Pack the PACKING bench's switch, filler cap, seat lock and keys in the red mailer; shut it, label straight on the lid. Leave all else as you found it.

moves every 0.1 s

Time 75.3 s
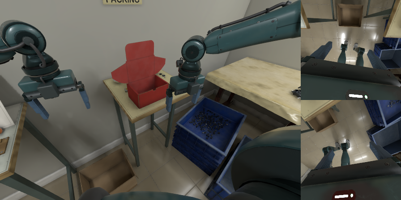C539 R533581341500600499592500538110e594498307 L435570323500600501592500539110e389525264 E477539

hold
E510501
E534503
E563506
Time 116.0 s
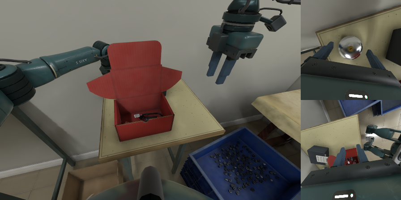C541 R549548330500600500523500403035e607502282 L460595394509594533596500472102e418541311 E500541

L502516505
L501508503
hold
hold
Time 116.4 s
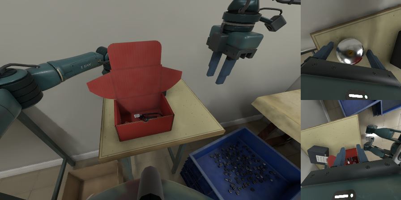C541 R549548330500600500523500403035e607502282 L461599395509594533596500472102e420543311 E500541

L500500500500500500460
L500500500500500500460
L500500500500500500460
L500500500500500500460
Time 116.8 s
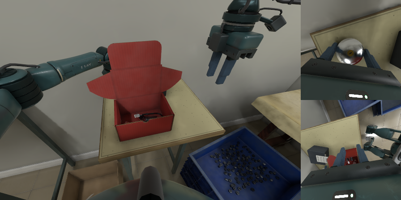C541 R549548330500600500523500403035e607502282 L461599395509594533596500472077e420543311 E500541

L500500500500500500460
L500500500500500500490
L500499500500500500490
L500494500500500500490
L500487500
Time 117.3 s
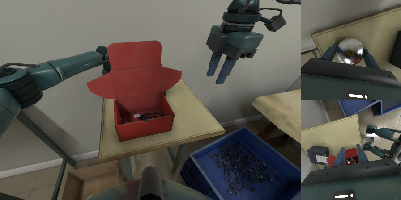C541 R549548330500600500523500403035e607502282 L461598395509594533596500472077e420543311 E500541

L500478500
L500473500
L500469500
L500469500
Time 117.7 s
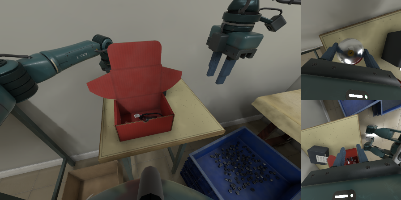C541 R549548330500600500523500403035e607502282 L461586395509594533596500472077e420538311 E500541

L500479500
hold
hold
hold
hold
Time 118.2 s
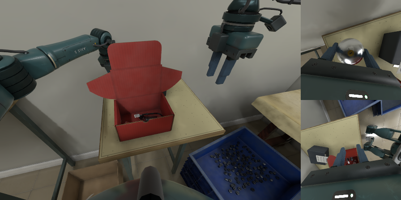C541 R549548330500600500523500403035e607502282 L461583395509594533596500472077e420535311 E500541

L496483484
L491466469
L487457463500500499500e464477481
L487460463e468477479
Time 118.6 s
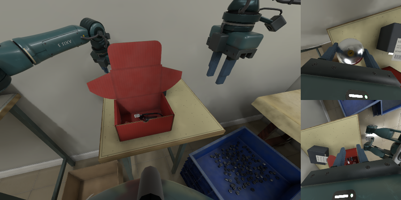C541 R549548330500600500523500403035e607502282 L458572385510594534596500472077e409529306 E500541

L487461462e471481479
L487461461
L488462459
L490464458
